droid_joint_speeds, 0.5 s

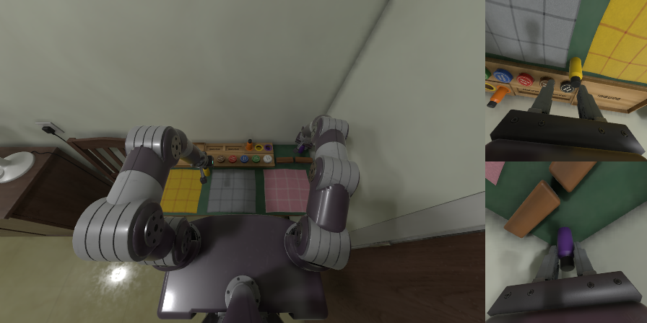R joints 15 64 19 60 -23 18 39, 613 -360 62, 32 -21 -93, 55 84 0, 31. L joints -1 0 79 79 -46 0 48, 443 183 120, 38 0 -93, -1 100 0, 45. Torso joints 785. Base. Head 0 58. Camera 12 0 846, 53 0 -85, 0 -100 0

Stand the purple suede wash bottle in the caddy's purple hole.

[0.00, 0.00, 0.00, 0.00, 0.00, 0.00, 0.00, 0.70, 0.11, -0.08, 0.05, 0.07, -0.02, -0.05, -0.05, 0.52, 0.000, 0.000, 0.000, 0.000, 0.00, 0.00]
